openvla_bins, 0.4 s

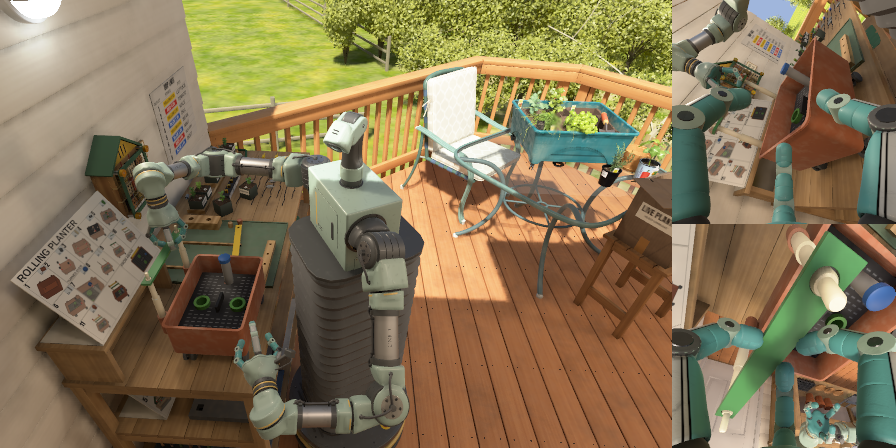R -523 71 1281, 8 86 50, 99 -3 -10, 30, tips 0 -28 133, 16 11 132, -19 12 131. L -225 309 1104, -31 -58 75, 82 24 52, 67, tips 0 42 146, 36 -21 147, -36 -21 146. Base. Camera 1999, 1 -79 -61

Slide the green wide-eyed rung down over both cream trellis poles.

128 149 144 128 128 128 28 128 128 128 128 128 128 128 128 128 128 128 128 128 128 128 121 128 128 128 128 128 128 128 128 128 128 128 128
